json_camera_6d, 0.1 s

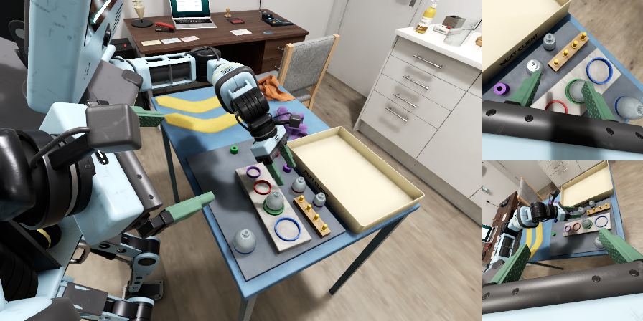R -78 -2 307, 48 -11 87, 54 82 -20, 110. L 122 32 704, 47 80 37, -50 58 -64, 67. Base. Camera 638, 7 -71 -70
{"right": {"position": [-0.078, -0.002, 0.307], "rotation": [0.689, -0.568, -0.449, 0.544, 0.815, -0.196], "gripper": 0.110}, "left": {"position": [0.122, 0.032, 0.704], "rotation": [0.728, -0.118, -0.676, -0.499, 0.584, -0.640], "gripper": 0.067}, "base": [0.000, 0.000, 0.000]}

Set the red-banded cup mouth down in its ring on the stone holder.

{"right": {"position": [-0.077, -0.002, 0.307], "rotation": [0.690, -0.568, -0.449, 0.544, 0.816, -0.197], "gripper": 0.110}, "left": {"position": [0.152, 0.025, 0.738], "rotation": [0.683, -0.042, -0.729, -0.601, 0.535, -0.594], "gripper": 0.070}, "base": [0.000, 0.000, 0.000]}
